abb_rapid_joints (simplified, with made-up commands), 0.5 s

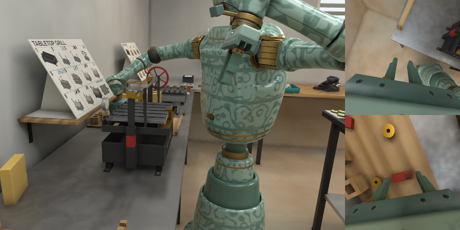R joints 79 65 -103 80 -126 86 128, 422 -509 37, -17 -19 -97, -73 69 -1, 70. L joints 101 89 -65 120 134 -119 -129, 400 431 391, 37 0 -93, -32 -94 -13, 28. Torso joints 341. Base. Camera 798 988 484, -41 -87 -27, -91 42 3
T_ROB_R: MoveAbsJ [78.9,64.8,-103.3,79.5,-125.5,85.8,128.1], v10, fine, tool0;
T_ROB_R: g_MoveTo 69.7;
T_ROB_L: MoveAbsJ [101.0,88.8,-65.0,119.7,133.8,-119.2,-129.0], v10, fine, tool0;
T_ROB_L: g_MoveTo 27.8;
Set_torso [341.1];
Set_base [0.0,0.0,0.0];

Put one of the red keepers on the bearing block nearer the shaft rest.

T_ROB_R: MoveAbsJ [77.5,64.4,-103.1,78.4,-125.1,84.2,128.4], v20, fine, tool0;
Set_base [0.0,-0.2,0.0];
